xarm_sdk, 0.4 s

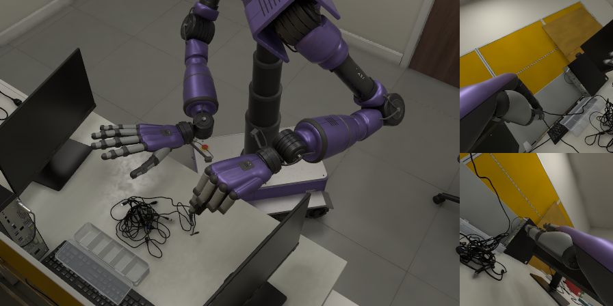R 633 400 829, 76 24 -60, 57 19 80, 86, tips 120 154 151, 60 256 163, 10 275 171, -40 259 163, -86 215 146. L 403 732 1028, 61 26 -75, -68 -30 -67, 0, tips 29 -75 218, 32 -95 221, 11 -79 109, -18 -75 98, -39 -74 89. Camera 471 1529 2286, -12 -62 -78, -98 17 2
right.set_servo_cartesian([633.5, 399.8, 829.2, 127.0, 0.6, 108.1])
right.set_gripper_position(434)
right.move_thumb(120.3, 153.6, 151.4)
right.move_index(60.2, 255.9, 162.7)
right.move_middle(10.0, 275.1, 170.6)
right.move_ring(-39.8, 258.5, 163.1)
right.move_little(-85.6, 214.7, 146.2)
left.set_servo_cartesian([402.6, 732.4, 1027.8, -138.2, -0.3, -66.8])
left.set_gripper_position(0)
left.move_thumb(28.9, -74.8, 218.4)
left.move_index(32.3, -94.8, 220.7)
left.move_middle(11.2, -79.1, 109.4)
left.move_ring(-17.8, -74.9, 97.9)
left.move_little(-38.6, -73.8, 89.3)

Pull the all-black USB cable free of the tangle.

right.set_servo_cartesian([633.8, 399.9, 828.7, 127.0, 0.6, 108.1])
right.set_gripper_position(433)
right.move_thumb(120.7, 153.9, 151.6)
right.move_index(60.3, 255.8, 162.3)
right.move_middle(9.7, 274.7, 170.7)
right.move_ring(-39.8, 258.1, 163.4)
right.move_little(-85.9, 217.8, 141.5)
left.set_servo_cartesian([401.4, 762.8, 948.7, -146.2, -0.5, -61.1])
left.move_thumb(29.5, -104.7, 206.7)
left.move_index(33.2, -66.9, 208.8)
left.move_middle(11.2, -78.8, 109.9)
left.move_ring(-17.9, -75.1, 97.5)
left.move_little(-37.6, -73.0, 89.6)
